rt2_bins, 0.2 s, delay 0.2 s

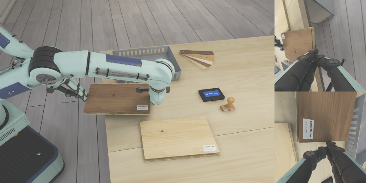R 552 -743 58, 34 21 -92, 75 53 40, 0, tips 0 24 171, 15 28 192, -15 28 191. L 383 -427 44, 36 -50 -79, -45 64 -62, 0, tips 0 -17 173, 15 -15 189, -15 -15 190. Camera -46 -1057 777, 59 41 -70, 57 -82 1

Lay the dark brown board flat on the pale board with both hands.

0 127 126 128 129 127 127 255 128 128 129 128 124 126 128 128 128 129 126 129 127 128 126 255 128 126 126 128 128 128 128 129 128
